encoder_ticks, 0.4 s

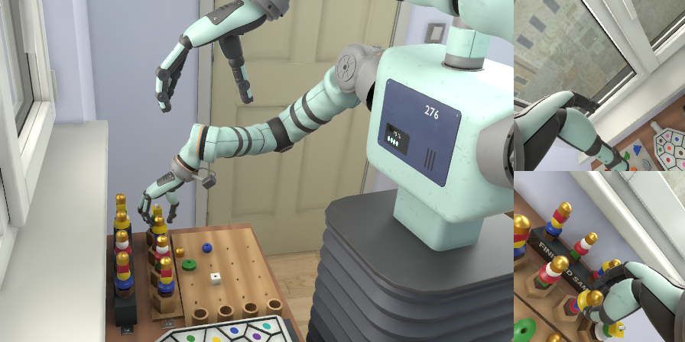R joints 16 42 -18 113 50 -94 69, 466 -294 124, -1 -1 -100, 99 -13 -1, 27, tips 12 20 105, 20 59 105, 6 59 105. L joints 124 57 -83 100 121 -98 100, 482 82 530, 0 0 -100, -100 0 0, 81, tips 13 10 103, 18 -89 104, 3 -90 105. Torso joints 313. Base. Camera 637 590 705, -36 -82 -45, -93 37 8
2232,2529,1843,3330,2615,982,2830,27,12,20,105,20,59,105,6,59,105,3463,2700,1102,3184,3430,930,3190,81,13,10,103,18,-89,104,3,-90,105,313,0,0,2048

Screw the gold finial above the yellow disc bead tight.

2283,2680,1805,3188,3051,1264,2047,27,13,20,105,20,58,105,6,59,105,3463,2700,1102,3183,3430,929,3190,81,13,10,103,18,-89,104,3,-90,105,312,0,0,2048
